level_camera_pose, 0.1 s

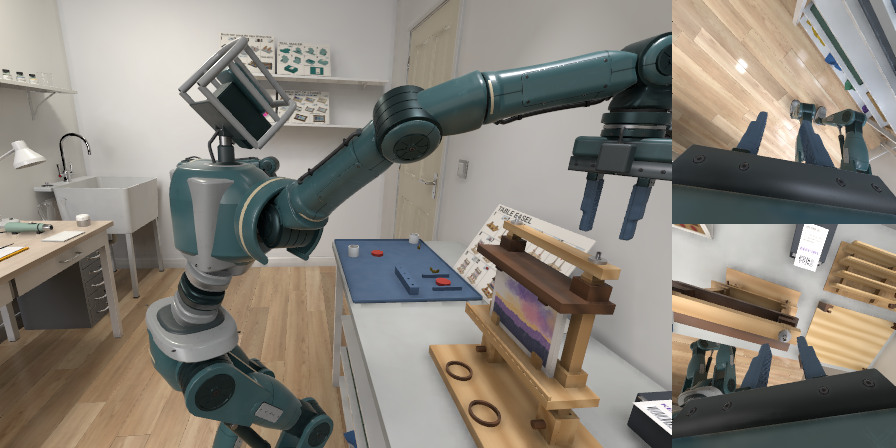R 385 120 451, 0 100 0, 56 0 -83, 36. L -242 348 1250, -1 100 -1, 64 0 -77, 46. Base. Camera 514, 1 28 96, 100 -3 0
R596530363500600500556500417036 L439587562499600499564500423046 B500500500

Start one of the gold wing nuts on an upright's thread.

L440587562 B508509519
